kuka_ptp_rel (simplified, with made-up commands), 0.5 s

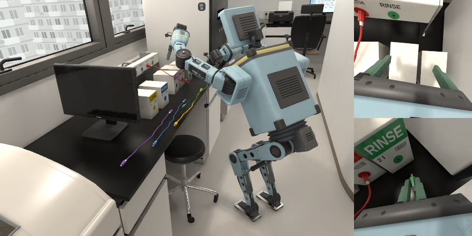R joints 140 5 -96 93 64 -73 80, 589 92 911, 64 18 -75, 26 -97 -1, 13. L joints 145 26 -79 59 74 -104 57, 690 278 1064, 35 19 -92, 48 -87 0, 110. Torso joints 272. Base. Camera -945 1183 1504, 78 -43 -45, -51 -86 -6

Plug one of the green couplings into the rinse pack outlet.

R: PTP_REL {A1 -0.11, A2 -2.15, A3 0.54, A4 -0.32, A5 -0.17, A6 -0.64, A7 0.33}
R: GRIP(0.0)
L: PTP_REL {A1 0.00, A2 0.15, A3 0.03, A4 0.12, A5 0.03, A6 0.00, A7 -0.01}
SET_base({forward 8.9, left -4.1, turn_left -1.38})
